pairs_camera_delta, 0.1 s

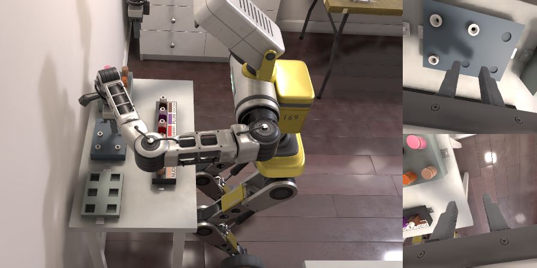R -232 -377 1536, -8 64 76, -3 -77 64, 40. L -285 -29 1399, -7 64 76, -3 -77 64, 30. Base. Camera 1153, 8 -64 -76

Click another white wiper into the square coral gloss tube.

R: position x=+0 y=+0 z=+0 rotation rx=+0.1 ry=+0.0 rz=+0.0 | L: position x=-41 y=+13 z=+6 rotation rx=+0.0 ry=-0.3 rz=+0.3 | base forward=+0 left=+0 turn_left=+0.0
